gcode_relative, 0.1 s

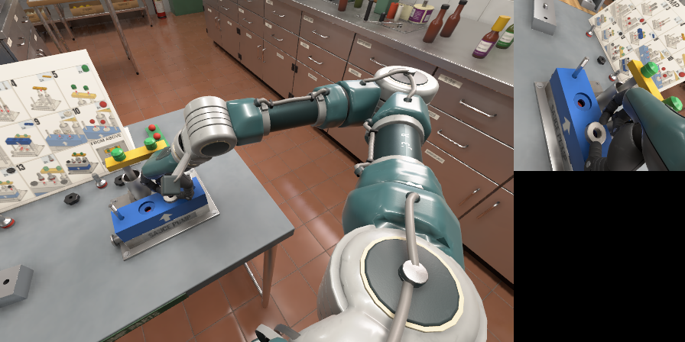R 442 -150 931, 3 3 -100, 88 48 4, 16, tips 17 25 107, 18 66 109, 6 45 63, -10 43 56, -22 42 51. Base. Head -47 49. Camera 106 -61 1345, 45 -48 -75, -73 -69 0

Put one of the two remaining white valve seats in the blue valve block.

G91 G1 X0.0 Y0.0 Z0.0 A0.0 B0.0 C0.0 S17.0
